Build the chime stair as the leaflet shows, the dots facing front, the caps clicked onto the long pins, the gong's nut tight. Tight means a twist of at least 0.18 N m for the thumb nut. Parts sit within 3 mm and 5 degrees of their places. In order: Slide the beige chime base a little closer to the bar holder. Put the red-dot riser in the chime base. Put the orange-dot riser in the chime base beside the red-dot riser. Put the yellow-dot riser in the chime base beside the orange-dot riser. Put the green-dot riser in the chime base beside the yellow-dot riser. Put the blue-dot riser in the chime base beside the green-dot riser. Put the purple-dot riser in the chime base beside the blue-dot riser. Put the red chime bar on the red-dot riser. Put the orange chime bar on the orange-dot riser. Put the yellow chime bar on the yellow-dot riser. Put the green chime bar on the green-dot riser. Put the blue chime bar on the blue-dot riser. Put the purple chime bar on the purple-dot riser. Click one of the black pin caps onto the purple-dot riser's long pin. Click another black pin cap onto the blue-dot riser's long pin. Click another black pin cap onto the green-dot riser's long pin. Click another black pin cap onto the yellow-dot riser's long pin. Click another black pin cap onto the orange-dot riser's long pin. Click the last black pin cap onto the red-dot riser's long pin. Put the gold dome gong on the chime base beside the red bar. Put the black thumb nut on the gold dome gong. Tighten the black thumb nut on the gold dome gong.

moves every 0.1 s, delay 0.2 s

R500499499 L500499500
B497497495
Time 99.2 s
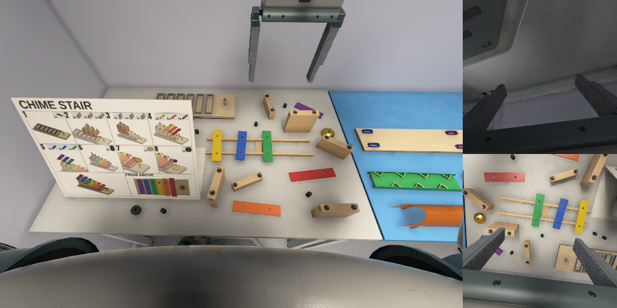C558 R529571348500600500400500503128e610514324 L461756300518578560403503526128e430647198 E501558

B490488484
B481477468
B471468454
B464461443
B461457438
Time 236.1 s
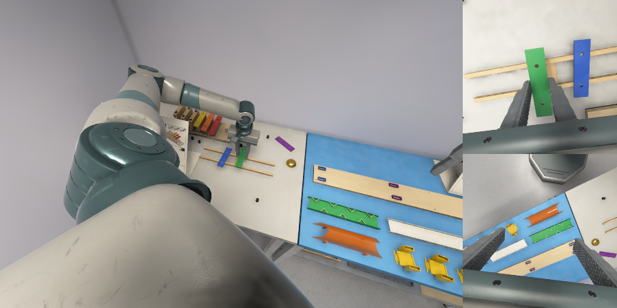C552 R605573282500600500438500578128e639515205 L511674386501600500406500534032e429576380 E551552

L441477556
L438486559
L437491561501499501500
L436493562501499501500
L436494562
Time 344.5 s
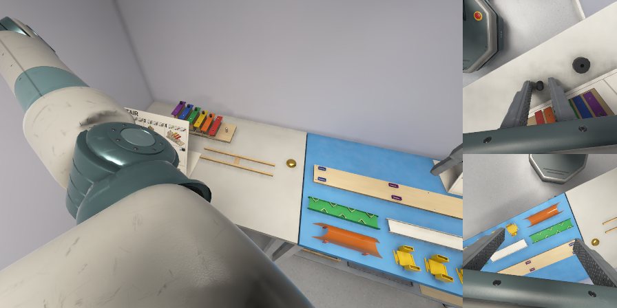C552 R605573283500600500438500578128e640516205 L418691352500600500421500561031e386545355 E551552

hold
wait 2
L500485499
L500468499
L499445498
L501429498
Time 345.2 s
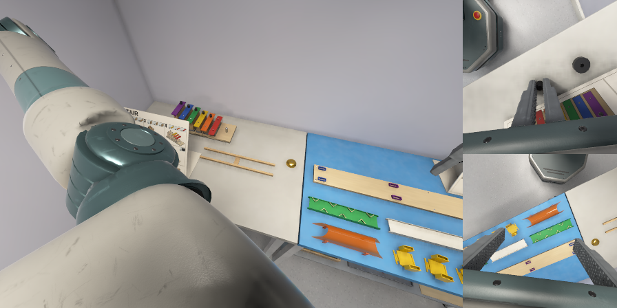C552 R605573283500600500438500578128e639516205 L419689352500600501421500561013e385542353 E551552

L509424499500501500500e492439469
L522429500500503500500e498446476
L542442503499506500500e504468491
L561456506499509500500
L575471510499511500500
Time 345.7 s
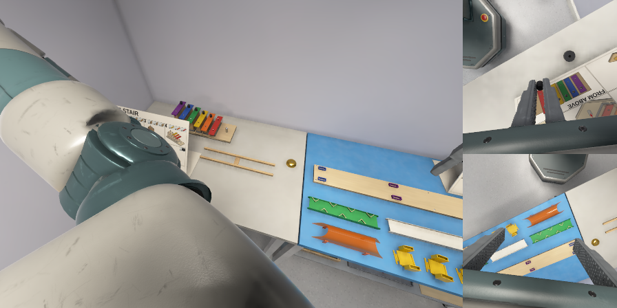C552 R605573283500600500438500578128e640516206 L422663353500600501422499562013e382521342 E551552

L583483514500513500500
L585493520500514500500
L584499525500515499500
L581502533500515499500
L577504539500516499500
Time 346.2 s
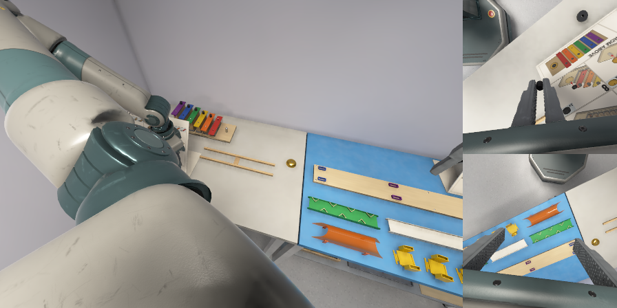C552 R605573283500600500438500578128e639515205 L452654358499600500433500574013e389533356 E551552

L570505548501517499500
L563506556501518500500
L552506565501518500500
L542506572501518500500
L530506578501518499500e535528519
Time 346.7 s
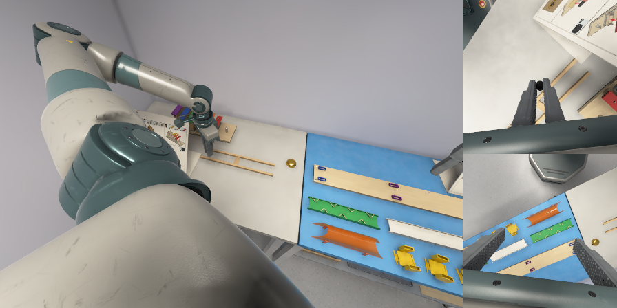C552 R605573283500600500438500578128e639515205 L481656376500600500452500588013e405556370 E551552

L519505582501517499500
L507505585501516499500
L498506587501516500500
L489509587502515500500
L483512586502514500500
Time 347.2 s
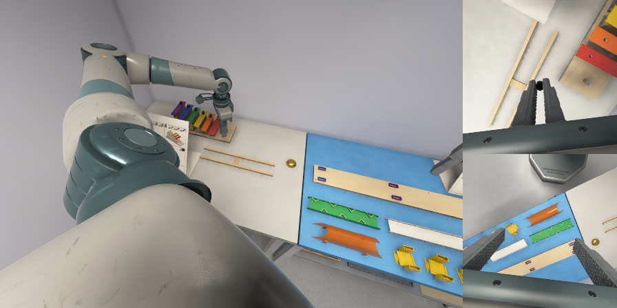C552 R605573282500600500438500578128e639515205 L491659408500600498474502597013e417566377 E551552

L478517581502512500500
L475522575502511500500
L477527559503509501500
L481529542503506501500
L487524525
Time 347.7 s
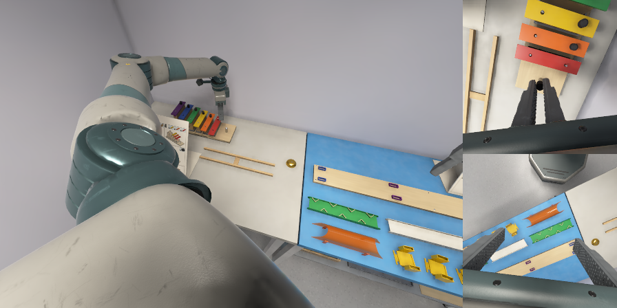C552 R605573282500600500438500578128e639515205 L485666440501600497492503600013e432575381 E551552

L492517513
L495509505
hold
hold
hold
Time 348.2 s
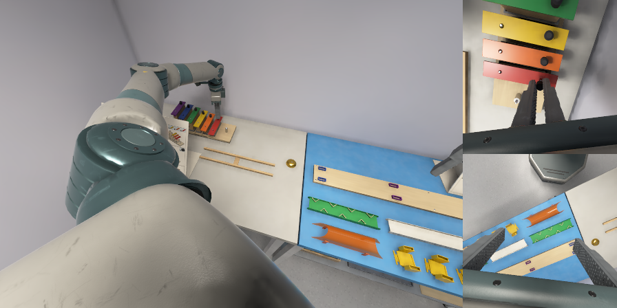C552 R605573282500600500438500578128e639515205 L481674449500600499496501600013e437579381 E551552

hold
L499500499
L499501499
L499502499
L500504499
L500505499
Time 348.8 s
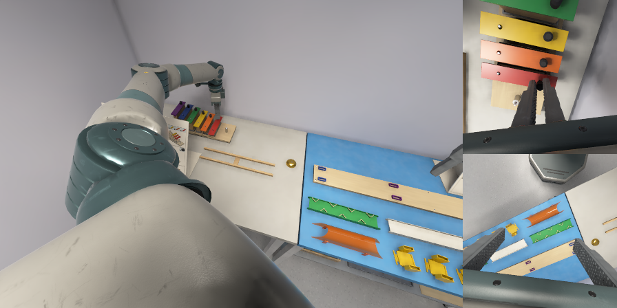C552 R605573282500600500438500578128e639515205 L481675449500600500496500600013e437580381 E551552

L499506499
L499507498
L499509498
L500507499
L500504499
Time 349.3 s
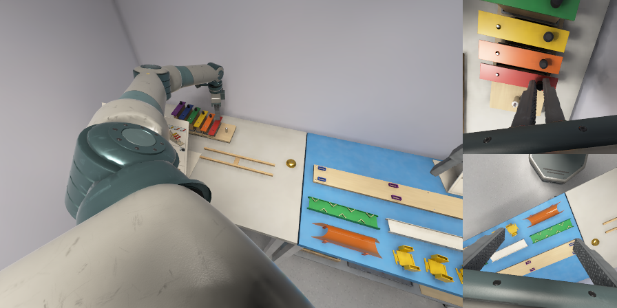C552 R605573282500600500438500578128e639515205 L481677450500600500496500600013e439581381 E551552

L500505499
L500507499
L500508499
L500499499
hold
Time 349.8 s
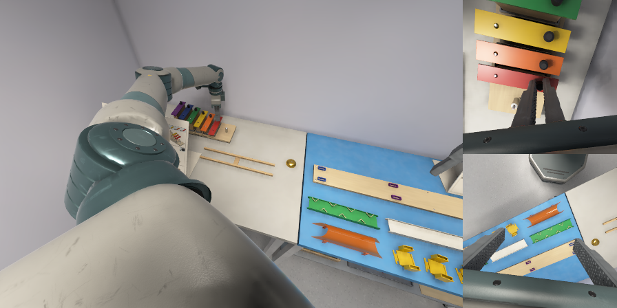C552 R605573283500600500438500578128e639516206 L481678450500600500496500600013e440582382 E551552

hold
hold
hold
hold
L500500499500500500515
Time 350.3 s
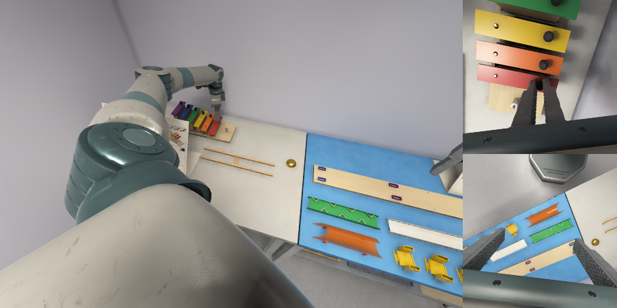C552 R605573283500600500438500578128e639515205 L481678450500600500496501600013e439581381 E551552

L500500499500500500508
hold
L500498498
hold
L500489497
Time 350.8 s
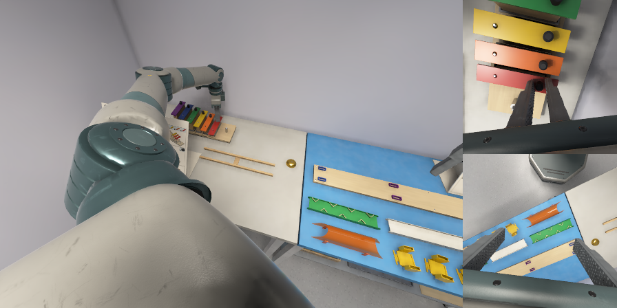C552 R605573282500600500438500578128e639515205 L481679450500600499496501600021e439582381 E551552

L502478497
L513472490
L527474479500498500500
L545482466500497500500
L559491456500495500540
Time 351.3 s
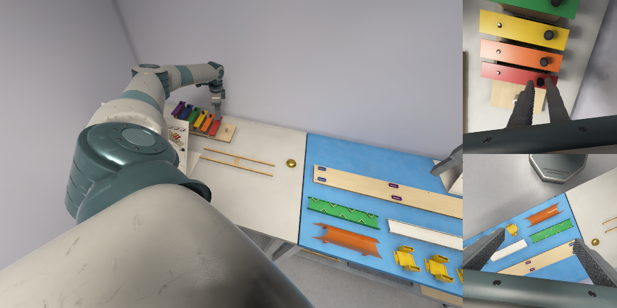C552 R605573282500600500438500578128e639515205 L483673448500600500496500600021e436578381 E551552

L567498451500495500540
L571503448500494500535e527511504
L572506447500494500500
L572506446500494500500
L572507446499495500500
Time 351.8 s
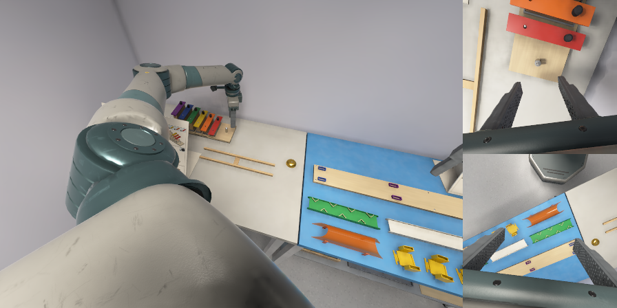C552 R605573282500600500438500578128e639515205 L507671431500600500489500599067e442581382 E551552

L572507446499495500500
L573507447500494499500
L573507446500494499500e555519497
L572507446500494500500
L572507446500495500500
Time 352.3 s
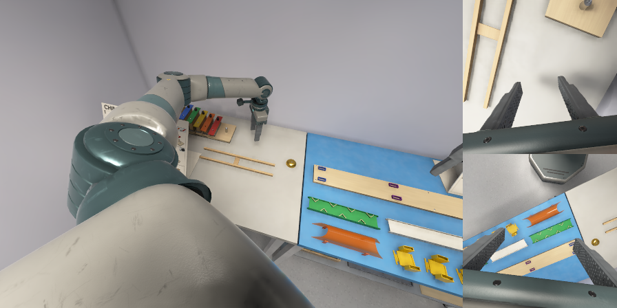C552 R605573282500600500438500578128e639515205 L536674410500600500481500598067e459589382 E551552

L570508448500495500500
L568510450500495500500
L559513456500495500500
L547515464500496500500
L531514476
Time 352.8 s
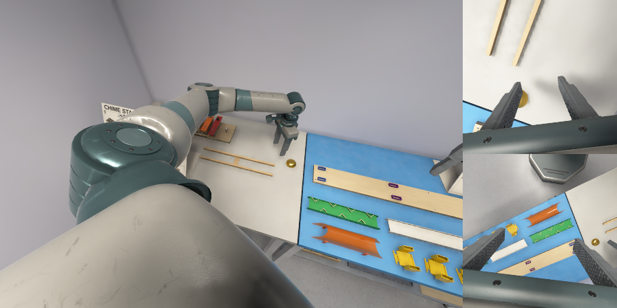C552 R604573282500600500438500578128e639515205 L564678390499600500474500596067e483596377 E551552

L518512485
L508508493
hold
hold
hold
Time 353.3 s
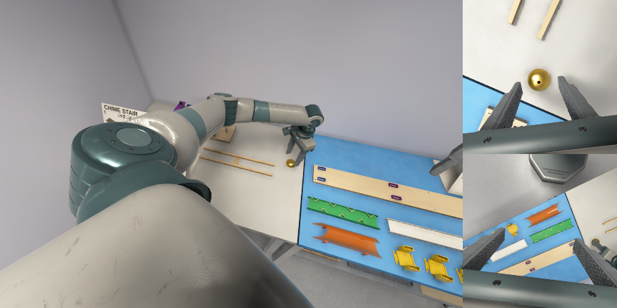C552 R604573282500600500438500578128e638515205 L574683382499600500471500596067e491600373 E551552

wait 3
L499499499
hold
hold
L499505499
L499512499501500499500
L500519499
L500521499
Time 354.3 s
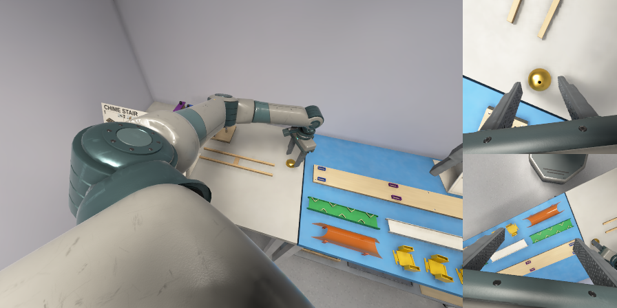C552 R604573282500600500438500578128e639515205 L574685382499600500471500596067e491601373 E551552

L500517499
L500511499
L499505499
hold
L499500499
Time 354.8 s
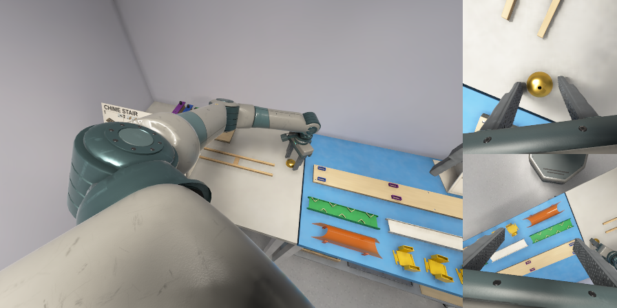C552 R604573282500600500438500578128e639515205 L574692382500600500471500596067e492604371 E551552

hold
hold
L500499499500500500460
L500499499500500500460
L500498499500500500460
L499498499500500500490
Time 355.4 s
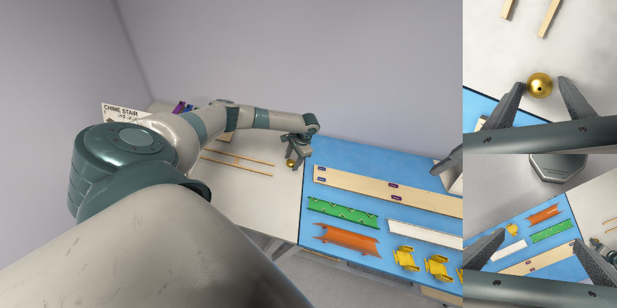C552 R604573282500600500438500578128e639515205 L574692382500600501471500596049e492604371 E551552

L499498499500500500490
L499499499500500500490
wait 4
L494488503e496493505
L486479508e488487511
L470472519
L453473528
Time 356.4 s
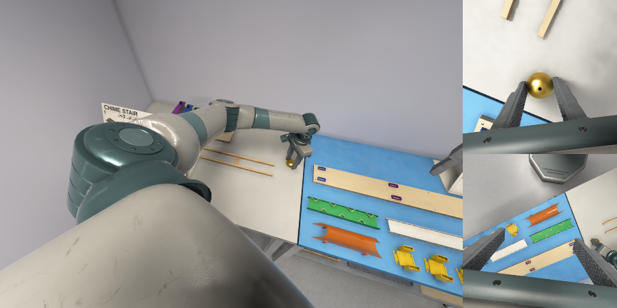C552 R604573282500600500438500578128e638515205 L573691382500600501471500596049e490602372 E551552

L439477537
L432480542
L428484544
L427486545
L427486545e445477508
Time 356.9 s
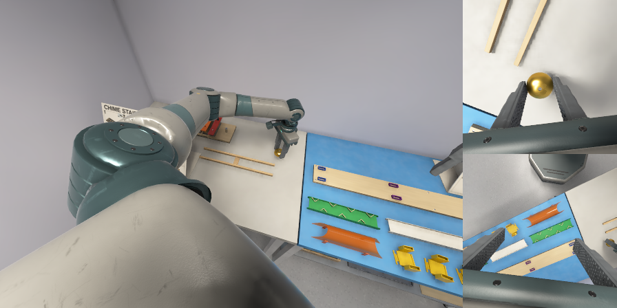C552 R604573282500600500438500578128e639515205 L554682395501600501471500596049e469595379 E551552

L427486545
L427486544
L427487544
L427488545
L428490545
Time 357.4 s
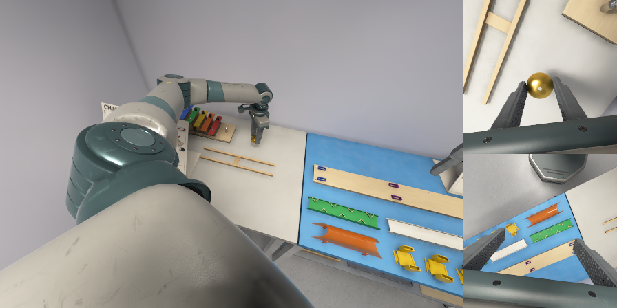C552 R604573282500600500438500578128e639515205 L525677414500600500471500596049e447586381 E551552

L432496542
L439502537
L454512527501499501500
L470519517
L485519508
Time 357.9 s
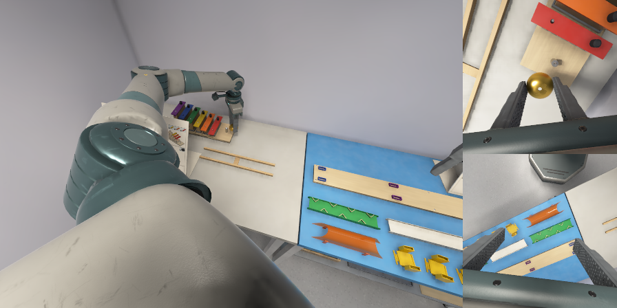C552 R605573282500600500438500578128e639515205 L498675431500600500471500596049e435581380 E551552

L493514503
L498508500
hold
hold
hold
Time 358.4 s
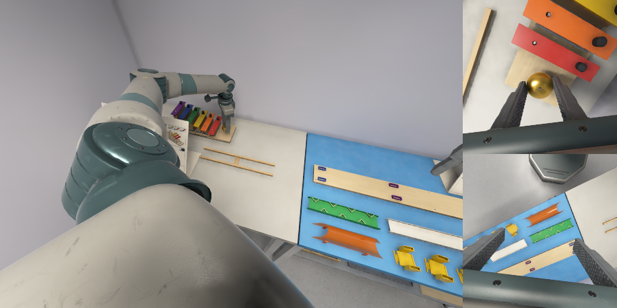C552 R605573282500600500438500578128e639515205 L493682434500600500470499595049e435583379 E551552

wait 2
L500500499
L500502498e506500502
L500504498
L500505499
L500505499
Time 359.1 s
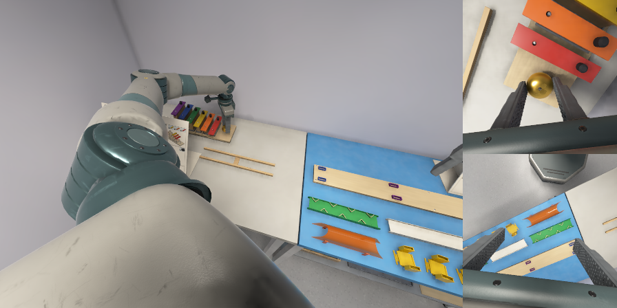C552 R605573282500600500438500578128e639515205 L493683434499600500470499595049e436583380 E551552

L500506499
L500505498
L500503498
L500501499
hold
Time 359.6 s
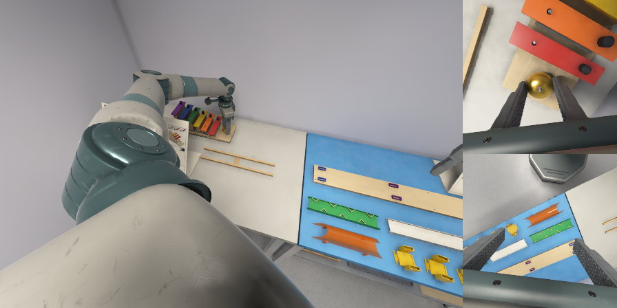C552 R605573282500600500438500578128e639515205 L493686434500600500470499595049e437584379 E551552

hold
hold
L500499499
hold
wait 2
L500498499
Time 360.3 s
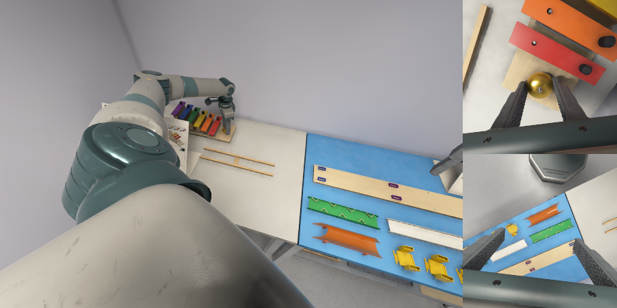C552 R605573282500600500438500578128e639515205 L493686435500600501470499595049e437584380 E551552

hold
hold
hold
L500498498500500500514
L500498498500500500509
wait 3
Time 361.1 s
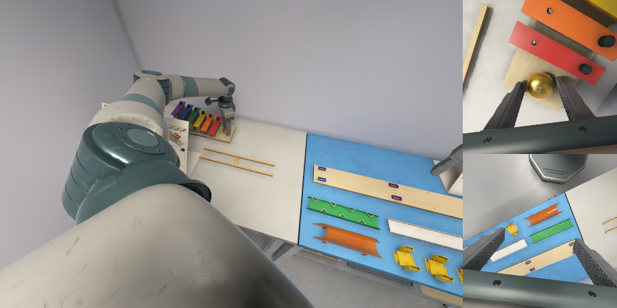C552 R605573282500600500438500578128e639515205 L493686434499600500470500595058e437584380 E551552

L500489499
L500476499
L500456498
L499439496
L499433483500499499500
L500435467500496499488
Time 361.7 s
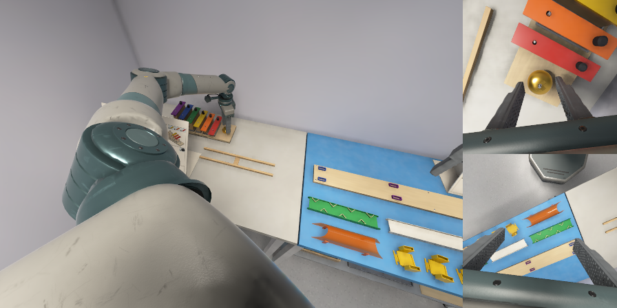C552 R605573282500600500438500578128e639515205 L493678434499600501470499595058e433579380 E551552

L499448446499493500500
L498460430499491500500
L494474419499489500500
L490485413499488500500
L484494411498487500500
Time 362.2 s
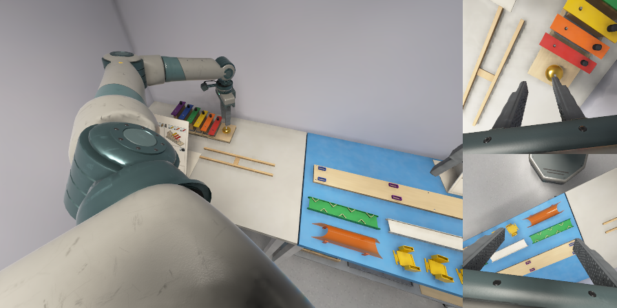C552 R605573282500600500438500578128e639515205 L493656418500600501463499593046e418567377 E551552

L479499412498486500500
L471501415498484500500
L464502418498484500500
L455503423498483500500
L447503429498483500500
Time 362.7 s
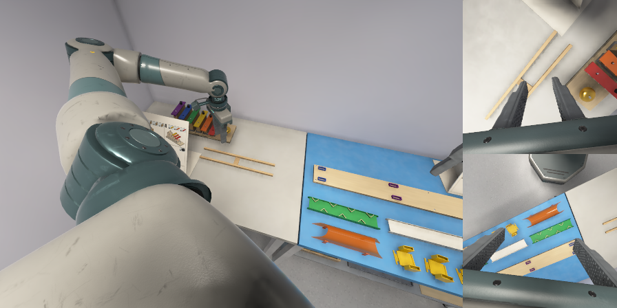C552 R605573282500600500438500578128e639516205 L485654385500600502446498584046e405556370 E551552

L438503438499482500500e466453471
L430502447499482500500e466447466
L424502458499482499500e468443461
L419502467499483500500e471442459
L416502477499484500500
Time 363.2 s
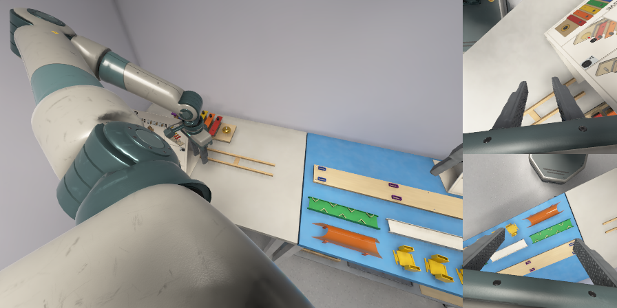C552 R605573283500600500438500578128e639515205 L462655361500600501428499569046e392536359 E551552

L414502486499485500500
L413505495499486500500
L413509501499487500500
L415517506500488501500
L419526510500488501500
